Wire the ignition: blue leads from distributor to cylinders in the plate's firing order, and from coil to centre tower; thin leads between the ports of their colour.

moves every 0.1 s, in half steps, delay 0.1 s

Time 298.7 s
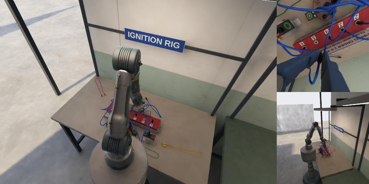C546 R508742436519594527463481591012e488592388

R496558476489528482500
R503554485489524484500
R519546503492514489500
R532538521
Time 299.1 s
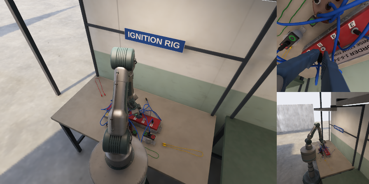C546 R507754431535593514482492598012e482601403

R538528528
R531518525
R517506515502500500500
R505500505
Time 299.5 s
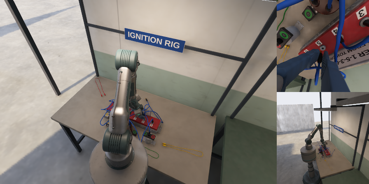C546 R514761436536592511484494598012e487608410

hold
hold
hold
hold
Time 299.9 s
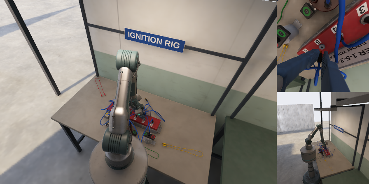C546 R515761436537592512484494598012e487609410

hold
hold
hold
hold
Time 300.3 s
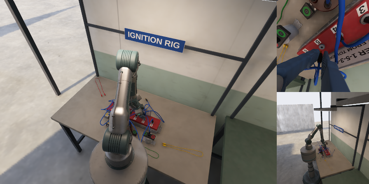C546 R515761436536592512484494598012e487609410

hold
R500516500
R500530502
R500532502
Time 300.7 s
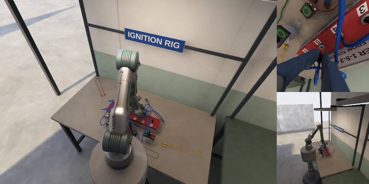C546 R515762437536592512484494598012e488609411

R498518500
R498510498502500502500
R500506498
R500504498
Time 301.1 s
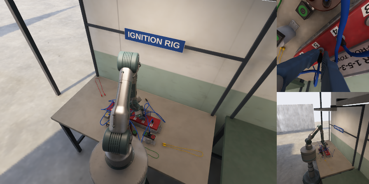C546 R514767437536592512484493598012e488614415

R500502500
R498502498
R497504496
R499502496
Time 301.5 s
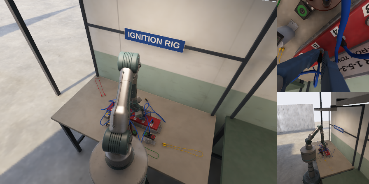C546 R515768437536592512484493598012e489614416

R502502498
hold
hold
R500502498
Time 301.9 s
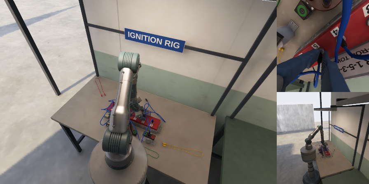C546 R515768437536593512484493598012e489615416

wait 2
R500508498
R502514498
R502518500
R502520500
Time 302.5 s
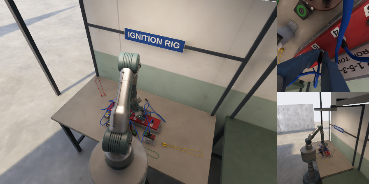C546 R515769437536592513484493598012e489616417

R502524500
R502526500
R502522500
hold
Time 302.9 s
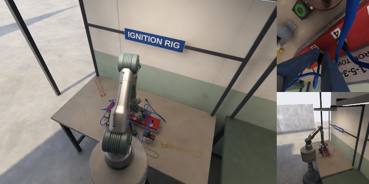C546 R515771437537592513484493598012e489618418

hold
hold
R502510500
R502504500
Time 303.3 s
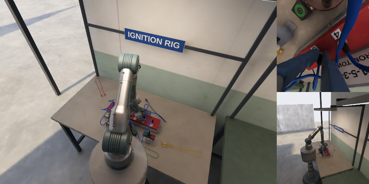C546 R514772437537592512484494598012e489618419

R500500498
R500494498500500502500
hold
hold
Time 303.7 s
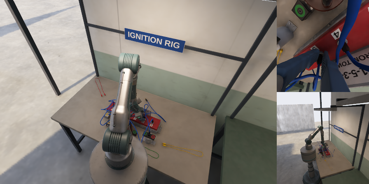C546 R514772437536593512484494598012e489618418

hold
R500496498
R500498498502500500510
R500498498502500500508
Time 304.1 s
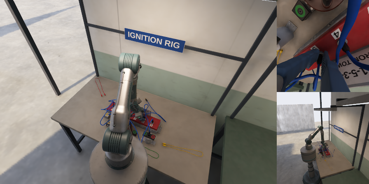C546 R514772437536593512484494598012e489618418

hold
R499500496500500498500
R499498496
R498492498
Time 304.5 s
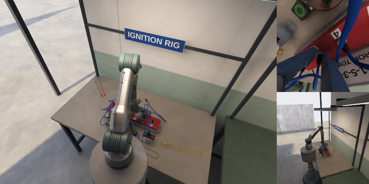C546 R515772437536592513483493598020e489618418

R496480499
R494468499
R494458499
R496442499
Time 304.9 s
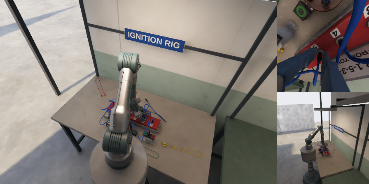C546 R514768437536592512483493598020e488615416

R498424498502502502500
R500406498509506506500
R500394498514510510500
R500388500519512513500
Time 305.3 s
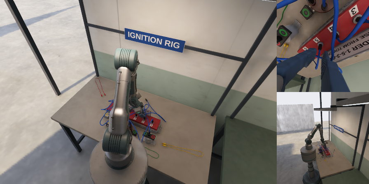C546 R513753438535593514485490598020e486602403

R498390502523514516500
R500404510526516518500
R502426522526516522500
R503466540523516524500
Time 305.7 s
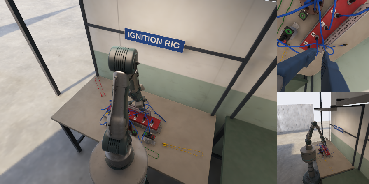C546 R513731438527593526497474596020e485587379

R508498557523516526500
R510520565521514529500
R509524563520514531500
R509524561518514533500
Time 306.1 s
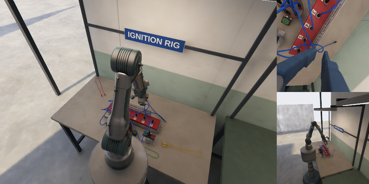C546 R515729449513591539513459590020e490588379

R509524563518514533500
R509526563518514533500
R508524566518514531500
R508524566516514532500
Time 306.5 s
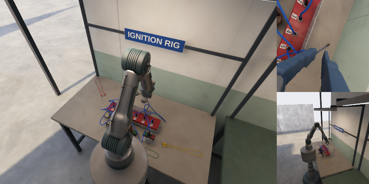C546 R517735463496587550533454583020e499595390

R508524566516514534500
R509524563516514534500
R509522563516514534500
R507522564516516534500
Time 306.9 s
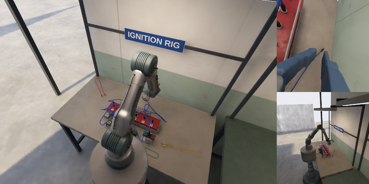C546 R519740477482578560551456573020e509605399

R507524564514516534500
R507524564514516532500
R509522563514516532500
R509522561514516532500
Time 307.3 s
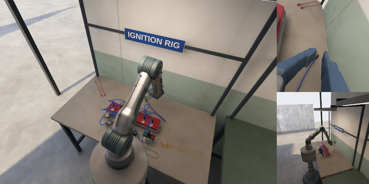C546 R521745491472566569569463563020e517618408

R509522563514516534500
R507528562512518534500
R506536558512518532500
R503560542511516528500
